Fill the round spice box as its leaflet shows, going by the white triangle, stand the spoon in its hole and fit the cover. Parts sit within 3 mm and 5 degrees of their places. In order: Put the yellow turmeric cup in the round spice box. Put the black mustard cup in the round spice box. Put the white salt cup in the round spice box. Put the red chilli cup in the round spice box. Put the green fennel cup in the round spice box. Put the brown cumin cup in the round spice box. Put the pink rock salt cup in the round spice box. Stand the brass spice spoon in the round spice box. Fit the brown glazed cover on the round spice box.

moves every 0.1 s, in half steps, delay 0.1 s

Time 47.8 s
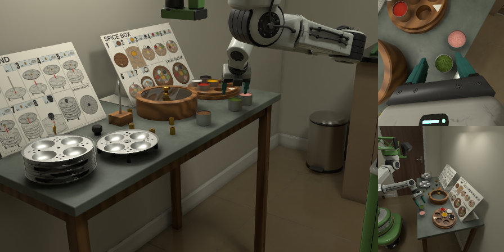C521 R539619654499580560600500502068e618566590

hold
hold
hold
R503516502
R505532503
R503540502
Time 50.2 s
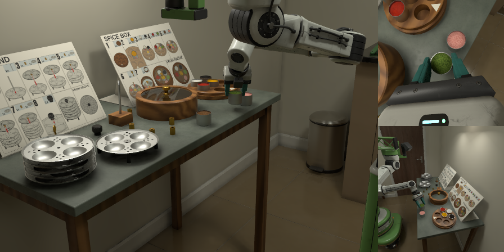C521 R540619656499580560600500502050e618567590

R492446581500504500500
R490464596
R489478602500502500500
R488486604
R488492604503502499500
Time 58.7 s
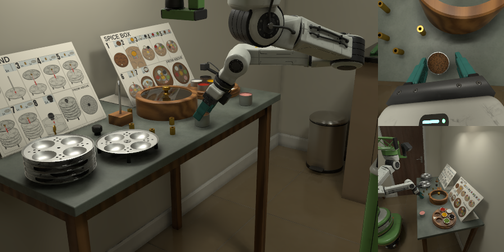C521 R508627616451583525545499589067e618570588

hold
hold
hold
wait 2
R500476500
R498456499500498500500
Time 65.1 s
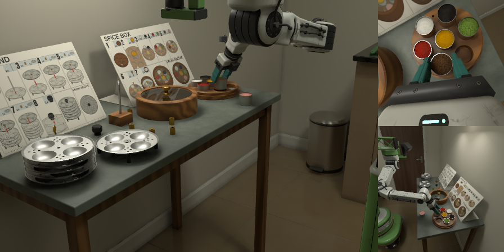C521 R528619699466583543579500561050e602562611

R500516500
R500516500
R500514500
R500514500
R501510498
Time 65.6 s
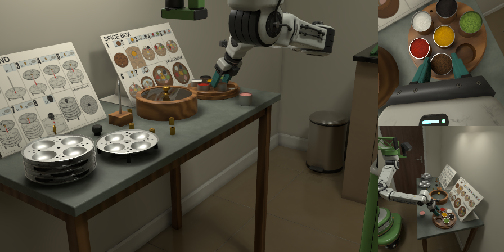C521 R528624699466583543579500561050e601564611

hold
hold
R500500500500500500510
R500500500500500500506
hold
hold
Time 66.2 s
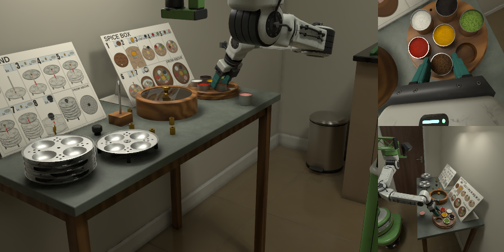C521 R528625699466583544579500561057e601565611

R500496500
R501478498500504500500
R505458496500508500500
R516452484503518499500
R528458468503528499500
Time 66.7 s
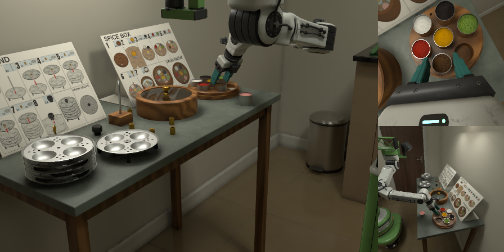C521 R528619698468583545582500558056e602562611

R536470458502534501500
R540482456502538501500
R544494449502538501500e534500462
R548498442502536501500
R548502442502536501500
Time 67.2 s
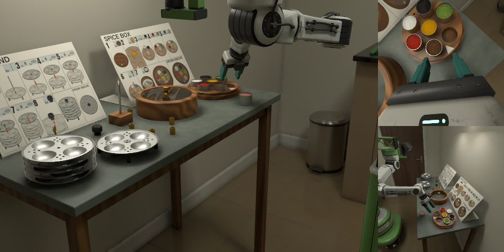C521 R539614686484582555596500529056e612557603

R546504446503536499500
R541508450502536501500
R537512457502534501500
R529520466500526500500
R520524474500518500500
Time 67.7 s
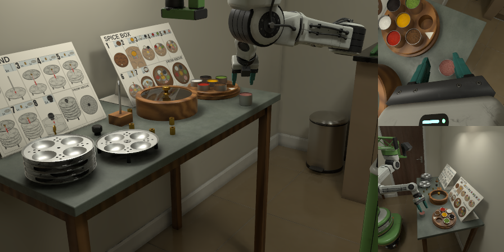C521 R550616673501580560600500498056e618560593

R511516485
hold
hold
R500500500
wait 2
R502518501500502500511
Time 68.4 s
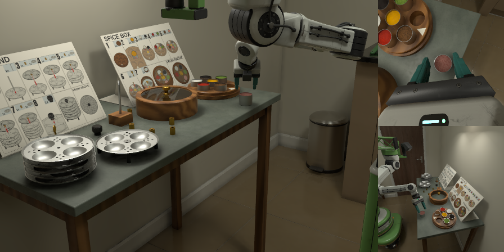C521 R552618670504580559600500492056e619563590

R502534501
R500540500
R500534500
R502522501
hold
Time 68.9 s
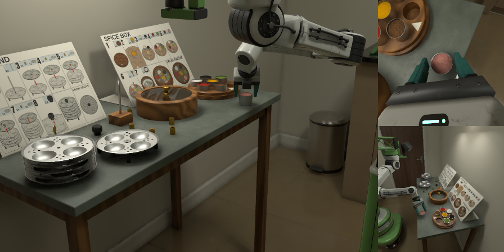C521 R552627671505580559600500492067e618568590

hold
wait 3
R500500500500498500473
hold
hold
hold
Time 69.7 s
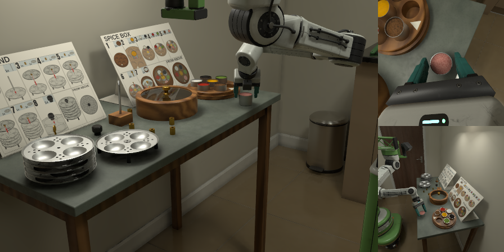C521 R552627671504580559600500492060e618568589

hold
hold
R500486500
R499464502
R494442515
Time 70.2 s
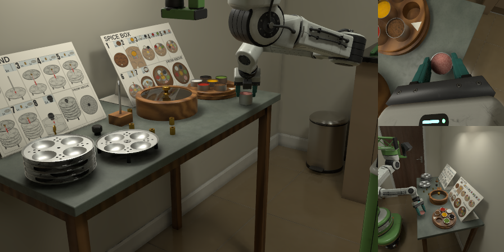C521 R552625671504580559600500492050e618568589

R488428537
R482430563501498498500
R474448584501496498500
R469468597500496500500
R467482604
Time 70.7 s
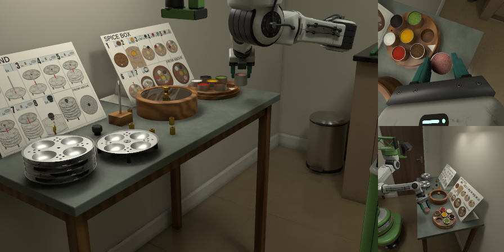C521 R547610686504580559600500494050e614559600

R467492604502498501500
R470502598
R475512583502498501500
R484524555
R492522530501498498500
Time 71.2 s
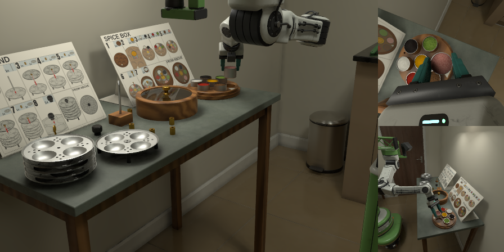C521 R540610710502581559600500496050e598557616

hold
R499502502
hold
hold
hold
R501514498
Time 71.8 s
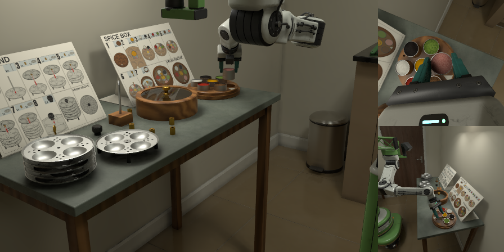C521 R539612713503580559600500496050e595559618

R503530499
R502534501
R500528500
R498520499
R501518498
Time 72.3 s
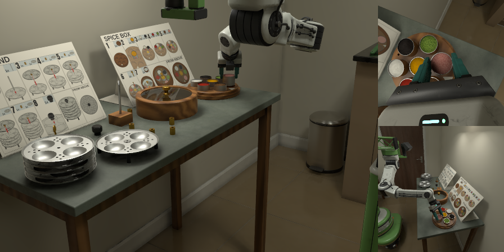C521 R539619713503580559600499496050e594562617

R501516498
R500516500
R500516500
R500514500
R500508500
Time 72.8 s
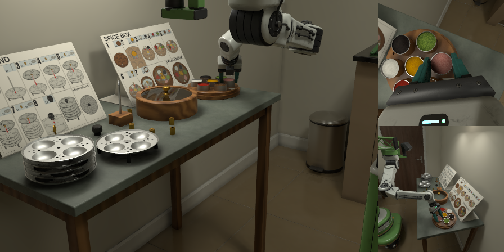C521 R539624713503580559600499496050e593565617

hold
hold
hold
R500500500500500500510
R500500500500500500506
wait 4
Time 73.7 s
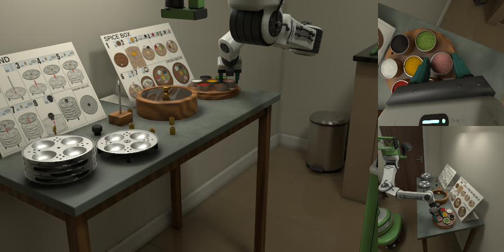C521 R539625713503580559600500496059e593565617

R501496498
R499474497500498500500
R496448495500496500500
R481426484500490500500
R463418469500482500500
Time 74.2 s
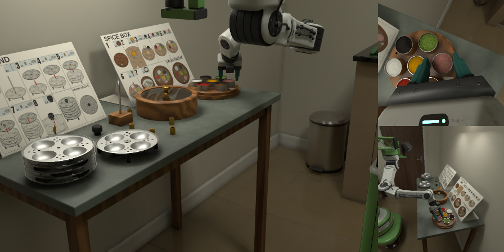C521 R539619712502580560600500498056e594562617

R442426448500476500500e517456498
R428446433498474499500
R419466425498476499500
R413478424498478499500
R412486421497480501500
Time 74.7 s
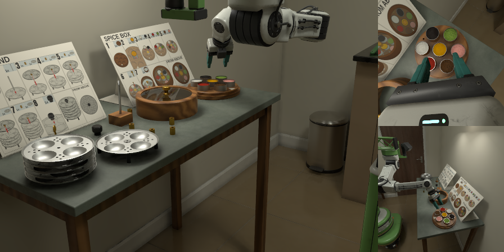C521 R523603698490580559598499518056e598553617

R414488422497480501500
R415486420498480499500
R413486419498480499500
R415486420498480499500
R414488422500480500500
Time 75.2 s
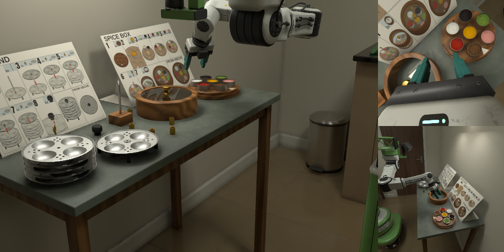C521 R500599677480581555593499536056e592551621

R414488422500480500500
R415486420498480499500
R415486420498480499500
R415486420498480499500
R415486420498480499500
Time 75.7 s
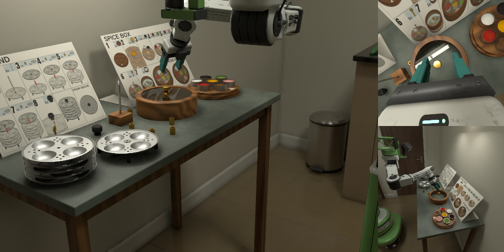C521 R478596656471582550585498552056e577550629

R415486420499480502500
R415488420500480500500
R415486420500480500500
R415486420498480499500
R416486418498480499500
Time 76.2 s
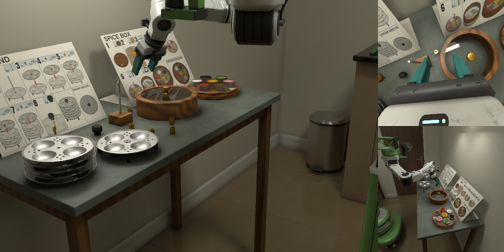C521 R455592635463582544575498567056e555548635

R416486418498480499500
R416486418499480502500
R416486421499480502500
R415486420500480500500
R416486418498480499500
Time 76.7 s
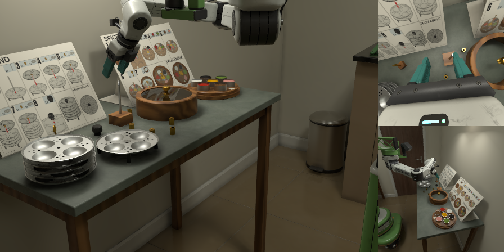C521 R432589613456583535561499579056e529546636

R416486418498480499500
R417486419500480500500
R416488418500478500500
R417498419499478502500
R419514420499476502500
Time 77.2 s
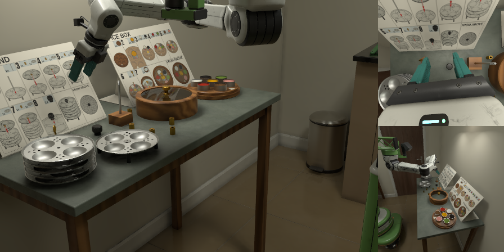C521 R410586592451583526545499589056e503543628

R428544428498474499500
R441570442498472499500
R462590462500474500500
R481596477499476502500
R492584491499482502500
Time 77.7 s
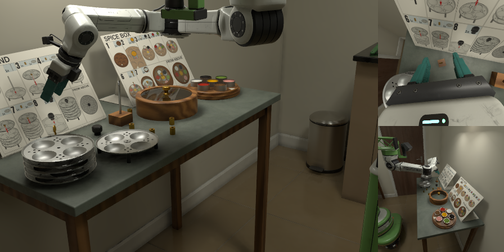C521 R393599575448584513524499597056e488551619

R499562497499488502500
R502532501
hold
R502500501
hold
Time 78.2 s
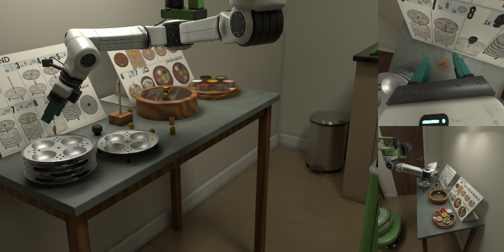C521 R392612573446584508514500599056e490559618

hold
hold
R498518499500502500489
R497536498
R498542496
R501536498
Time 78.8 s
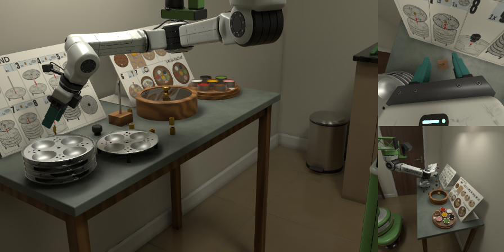C521 R391617573446584508515500599048e489561618

R500522500
hold
R500500500
hold
hold
R500500500500500500464
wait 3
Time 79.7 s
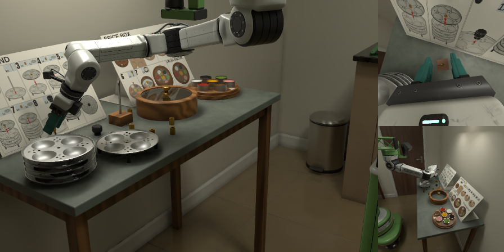C521 R391622573446584508515500599045e490564617

hold
hold
hold
hold
hold
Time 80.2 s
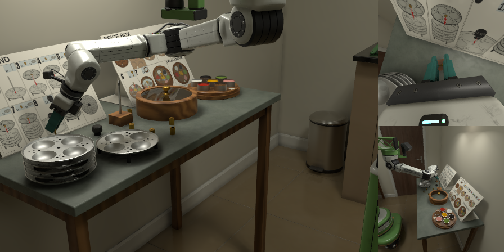C521 R391622573446584508515500599016e490564617

hold
R502486501
R502462501
R500434500500502500500
R498412499501504498500
R500396500499506497500
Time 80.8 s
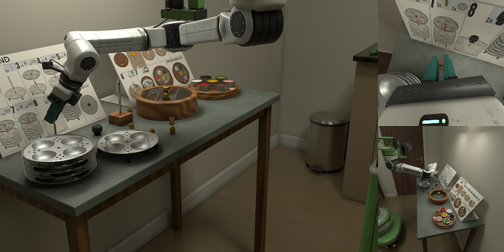C521 R391612573446584509516500599016e489560618

R502390501500506500500
R507390508500506500500
R514392520500508500500
R526404538500508500500
R542426559500508500500
